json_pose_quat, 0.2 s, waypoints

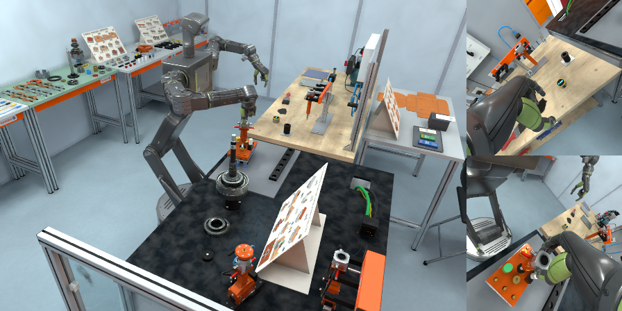R 427 -179 1075, -1 -1 -100, -33 94 -1, 32, tips 16 22 124, 24 69 125, 6 70 125, -10 43 56, -22 42 51. L 317 397 1067, 0 0 -100, -99 17 0, 34, tips 15 -13 124, 15 -80 125, 6 -43 74, -10 -40 66, -21 -39 60. Base. Camera 940 -1587 1834, -31 78 -54, 92 39 3
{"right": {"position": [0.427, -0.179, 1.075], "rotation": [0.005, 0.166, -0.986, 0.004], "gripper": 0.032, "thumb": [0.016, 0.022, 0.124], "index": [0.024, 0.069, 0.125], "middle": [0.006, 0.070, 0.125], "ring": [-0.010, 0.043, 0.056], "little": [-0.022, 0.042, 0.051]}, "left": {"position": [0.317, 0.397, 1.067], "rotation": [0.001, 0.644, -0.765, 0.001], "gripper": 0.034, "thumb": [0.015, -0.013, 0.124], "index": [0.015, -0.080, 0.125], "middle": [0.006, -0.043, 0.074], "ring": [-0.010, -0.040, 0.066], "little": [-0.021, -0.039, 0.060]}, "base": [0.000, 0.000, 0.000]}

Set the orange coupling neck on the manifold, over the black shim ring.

{"right": {"position": [0.427, -0.179, 1.072], "rotation": [0.008, 0.166, -0.986, 0.013], "gripper": 0.018, "thumb": [0.018, 0.047, 0.117], "index": [0.023, 0.058, 0.123], "middle": [0.006, 0.057, 0.120], "little": [-0.021, 0.041, 0.052]}, "left": {"thumb": [0.016, -0.013, 0.124], "index": [0.016, -0.080, 0.125], "middle": [0.006, -0.044, 0.075], "little": [-0.021, -0.039, 0.059]}}
